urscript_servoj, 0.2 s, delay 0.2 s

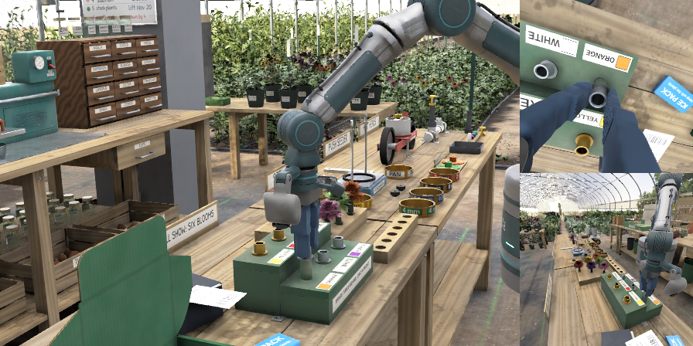R joints -21 54 78 0 49 44, 645 240 134, -1 0 -100, 38 92 0, 23. Torso joints 271. Base. Camera 642 1566 613, 6 -97 -23, -100 -6 -3
servoj([-0.3729, 0.9402, 1.3557, -0.0006, 0.8478, 0.7639])
rq_move(191)
set_torso([0.271])
set_base([0.000, 0.000, 0.0000])

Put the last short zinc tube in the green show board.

servoj([-0.3744, 1.0102, 1.3491, -0.0057, 0.7824, 0.7691])
rq_move(210)
